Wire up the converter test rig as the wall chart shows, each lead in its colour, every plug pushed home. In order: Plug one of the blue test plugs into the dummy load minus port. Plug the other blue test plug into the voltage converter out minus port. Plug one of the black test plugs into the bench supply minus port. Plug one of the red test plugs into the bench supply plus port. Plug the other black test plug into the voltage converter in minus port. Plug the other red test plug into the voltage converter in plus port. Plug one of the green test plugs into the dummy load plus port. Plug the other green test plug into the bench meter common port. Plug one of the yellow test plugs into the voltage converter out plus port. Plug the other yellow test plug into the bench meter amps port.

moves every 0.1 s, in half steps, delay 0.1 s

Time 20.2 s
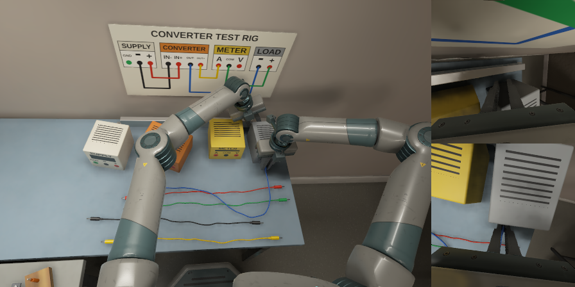C559 R570724361500600500599500515010e646630334 L566722405548588504586452516023e474670341

R495496525506500502500 L505498486
R494494530509500501500 L506498480494504498500
R494492530510500502500 L510498475494504498500
R494492530 L509500472
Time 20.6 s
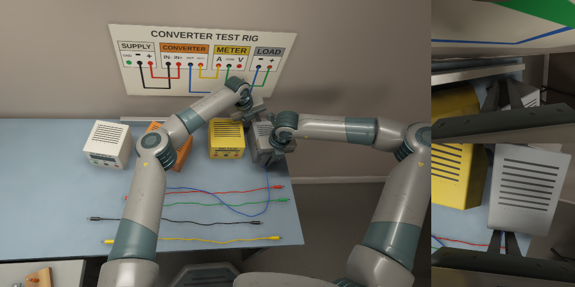C559 R570725363500600500599500516010e645631334 L566722404548588504587452515023e474670341

hold
hold
hold
R494492523 L512500472491504499500
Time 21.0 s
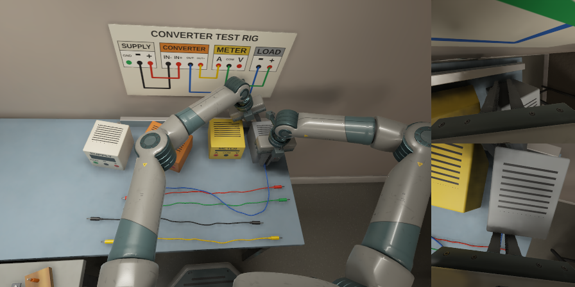C559 R570725365499600500599501516010e645631334 L566722404548588505587452514023e474670341

R493490524512502501500 L512500469
hold
L512500469490504498500
hold
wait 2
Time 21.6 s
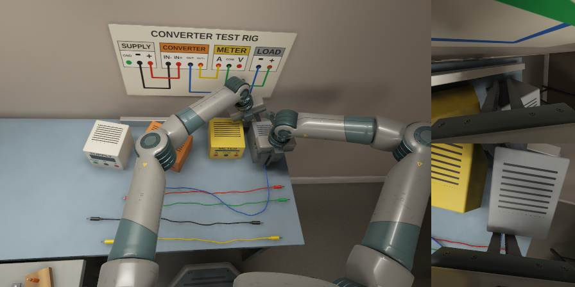C559 R570725365500600500599500515010e645631335 L566722404548588505587452514023e474670341

R496494509506500502500 L505498486494500498500
R498496499502500501500 L499498502496498499500
R498496496e497498501 L498496506
hold
R499496494500500500500 L496496502498500499500
hold
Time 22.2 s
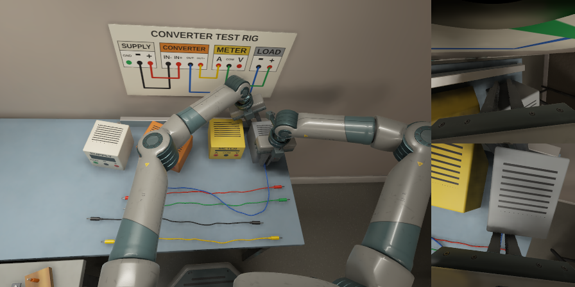C559 R570725365500600500599500515010e645631334 L566722406548588504586452515023e476670341

hold
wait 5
L499496494
hold
hold
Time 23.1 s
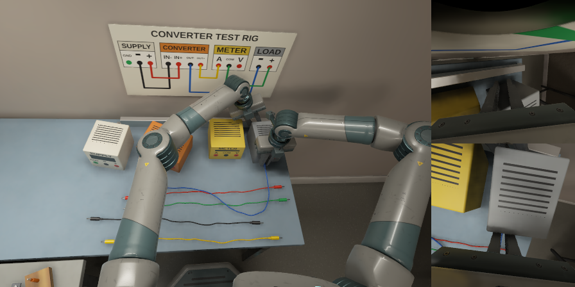C559 R570725365500600500599500516010e645631334 L566722406548588504586452515023e475670341

hold
R499496494500500500513
hold
hold
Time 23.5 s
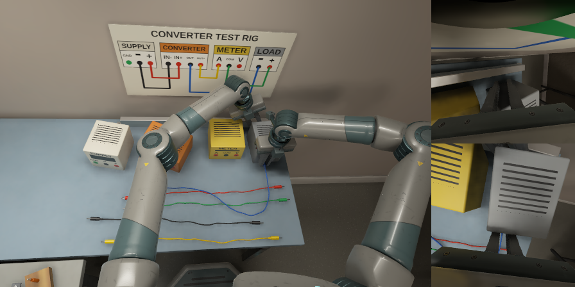C559 R570725364500600500599500516024e645631334 L566722405548588504586452515023e475670341

hold
hold
hold
L497494498
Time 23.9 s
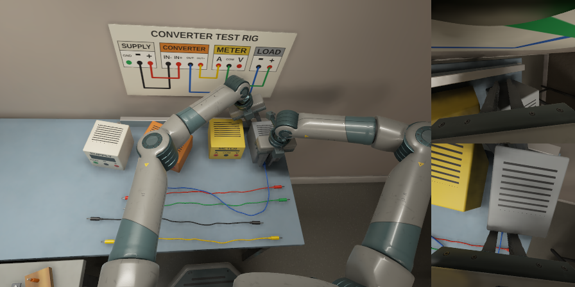C559 R570724364500600500599500516023e645631334 L566722405548588504586452515023e475670341

L497474498
L497448498
L499410497e508448506
R498494499 L496386495e504432505
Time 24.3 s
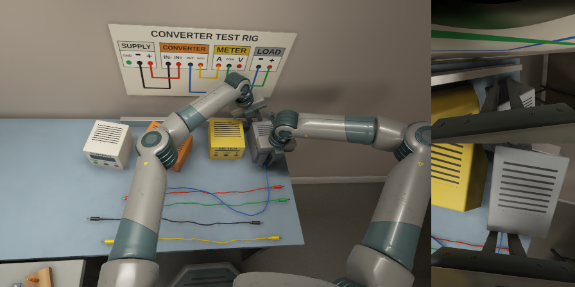C559 R570724364500600500599500516023e645631334 L566717405548588504586452515023e475668341

R498476499 L485378487
R498450499 L468392476500498500500
R497414498 L449422465499494502500
R497388498e501444481 L433450456499486504500
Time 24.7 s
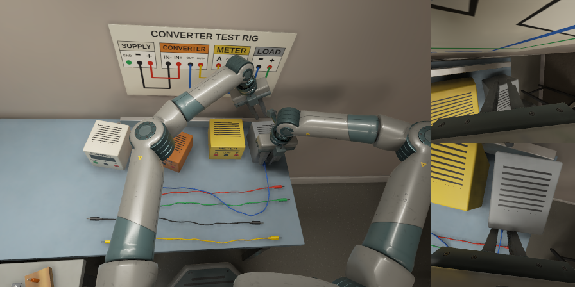C559 R570720364500600500599500516023e645629334 L563699403548588504586452516023e472657342

R497368498e502434477 L418476446499474509500
R498364499e496434478 L406492439496464512500
R487370505e483442486 L397500434495458514500
R474384513e469450496 L396502433493456514500
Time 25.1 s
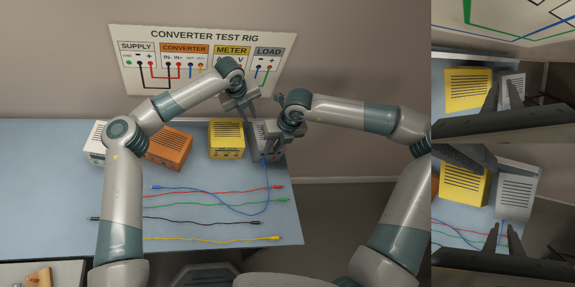C559 R569698364499600501599501515023e646619330 L550694395542590511585457530023e456654340

R451408529498504503500e450464512 L394502432491454516500
R433434541496510509500e442480523 L393500433491454516500
R412460553496518517500e434498535 L393502430490454515500
R396476562497524522500e435510538 L393502430490454515500
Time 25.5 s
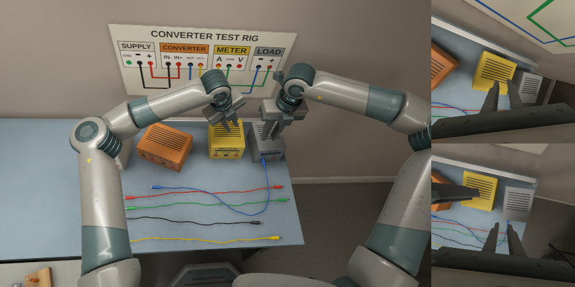C559 R561683370496600499599504512023e640611330 L532695383530594518577465553023e439651336

R387482568498528528500e433518541 L394502429488454514500
R386484570499530529500e435520538 L395500430488454514500
R386482570501530530500e434522535 L396500428486452513500
R385482571501530530500e434524532 L395500427485452511500
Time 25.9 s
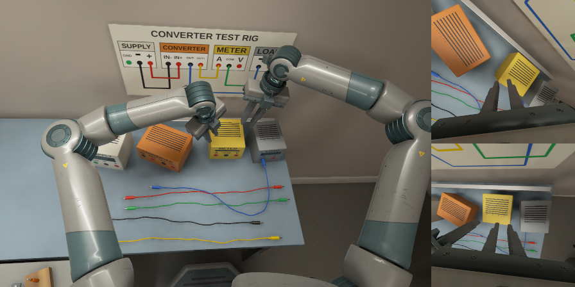C559 R543680381481598499598519496023e629613336 L514695372518597519562474574023e426648331

R387482572504530529500e435526530 L396500425483452510500
R387482572504530529500e433526529 L396500425483454510500
R388482573507530529500e436524526 L399500425483454510500
R395484571507528529500e435522523 L399500425483454507500
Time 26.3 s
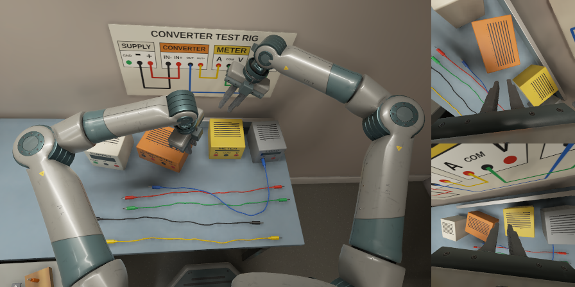C559 R523677394465594504591535479023e617616341 L496695359508599514540484590023e414645324

R413486559507524525500 L399500425483452507500
R436488543506518519500 L400500426482454505500
R464492524 L410504430482456505500
L420514437485462504500e439506443
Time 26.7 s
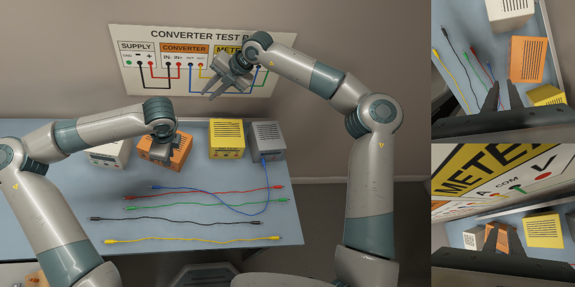C559 R508675404455588512583547469023e608619344 L479696347502600506514494599023e402644314

L434538447489474502500e444520447
R503498499 L448564459e453536453
L468596473497496501500e467556467
L483614486e484562484
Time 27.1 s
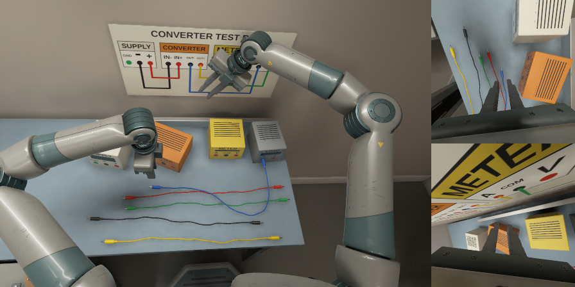C559 R507675404454588513582548469023e607618344 L468703338501600500499500600023e392647305

L496604495
L501580498
L504544498
hold
